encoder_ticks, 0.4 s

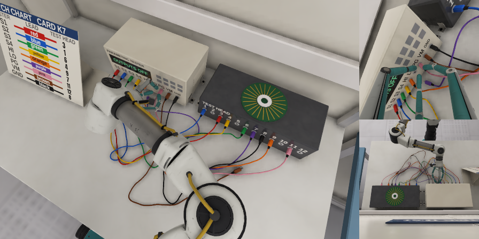R joints 106 25 -96 100 -134 76 83, 733 6 79, 78 0 -62, -62 0 -78, 21, tips 0 -14 199, 15 9 200, -16 10 200. Torso joints 253. Base. Camera 386 -288 724, 40 21 -89, 47 -88 0
3252,2328,957,3182,524,2909,2993,21,0,-14,199,15,9,200,-16,10,200,253,0,0,2048

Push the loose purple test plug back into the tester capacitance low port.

3255,2329,979,3162,622,2866,2881,21,0,-17,199,15,10,200,-15,9,200,253,0,0,2048
